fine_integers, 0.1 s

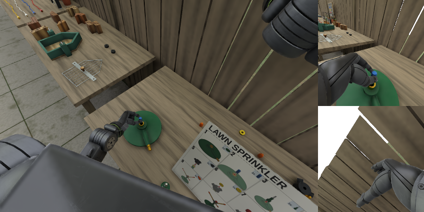R 567 -33 600, 68 73 1, 73 -68 5, 81, tips 13 -10 103, 18 89 104, 3 90 105, -11 90 102, -24 88 86. L 390 216 94, 47 -60 -65, -79 -61 0, 3, tips 13 -29 104, 13 -51 105, 5 -38 53, -9 -35 47, -18 -35 43. Base. Camera 119 24 683, 52 18 -83, 33 -94 0
56705,-3271,60031,-17225,-7972,-17783,8060,1253,-1035,10329,1775,8899,10427,330,8962,10528,-1055,8990,10218,-2362,8786,8575,38979,21639,9361,22958,-11271,10657,308,1295,-2866,10440,1308,-5094,10526,540,-3776,5312,-878,-3522,4705,-1826,-3491,4268,0,0,0

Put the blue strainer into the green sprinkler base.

56750,-3274,60009,-17218,-7972,-17788,8060,1252,-1034,10329,1776,8898,10428,330,8961,10529,-1056,8989,10218,-2362,8785,8576,38921,21489,8903,22960,-11272,10653,0,1360,-4121,10047,1502,-3884,10123,537,-3777,5303,-896,-3542,4682,-1794,-3489,4263,1,-5,-4
